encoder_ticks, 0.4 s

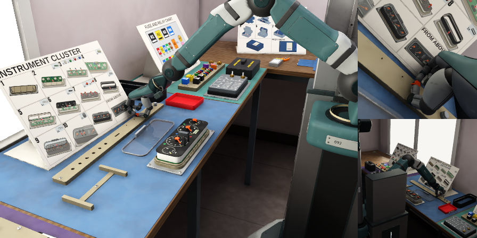R joints 88 47 89 -1 0, 97 -687 9, 0 -14 -99, 3 -99 14, 3, tips 18 33 105, 18 58 107, 6 44 72. Torso joints 506. Base. Camera 1013 -97 514, -82 -38 -43, -42 91 -1
3051,2585,3062,2033,2046,3,18,33,105,18,58,107,6,44,72,506,0,0,2048

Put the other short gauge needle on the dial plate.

3050,2511,3086,2083,2046,0,19,38,103,19,53,105,6,44,68,506,0,0,2048
